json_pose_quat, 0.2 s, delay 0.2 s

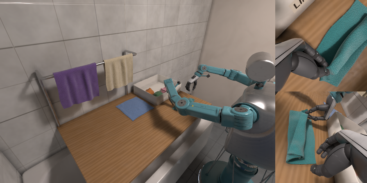R 584 -126 102, -9 2 -100, 40 92 -2, 30, tips 15 24 124, 21 69 125, 4 69 125. L 552 105 51, -79 -14 -60, -61 12 78, 0, tips 15 -36 126, 22 -52 126, 4 -51 125. Base. Camera 24 974 762, 67 -53 -51, -63 -78 -1
{"right": {"position": [0.584, -0.126, 0.102], "rotation": [0.044, -0.204, -0.978, 0.000], "gripper": 0.030, "thumb": [0.015, 0.024, 0.124], "index": [0.021, 0.069, 0.125], "middle": [0.004, 0.069, 0.125]}, "left": {"position": [0.552, 0.105, 0.051], "rotation": [0.374, 0.615, -0.650, -0.246], "gripper": 0.000, "thumb": [0.015, -0.036, 0.126], "index": [0.022, -0.052, 0.126], "middle": [0.004, -0.051, 0.125]}, "base": [0.000, 0.000, 0.000]}

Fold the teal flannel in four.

{"right": {"rotation": [0.045, -0.204, -0.978, 0.000], "thumb": [0.015, 0.024, 0.125], "index": [0.021, 0.070, 0.125]}, "left": {"position": [0.553, 0.105, 0.053], "rotation": [0.367, 0.617, -0.653, -0.241], "thumb": [0.016, -0.043, 0.123], "index": [0.021, -0.051, 0.125], "middle": [0.004, -0.054, 0.124]}}
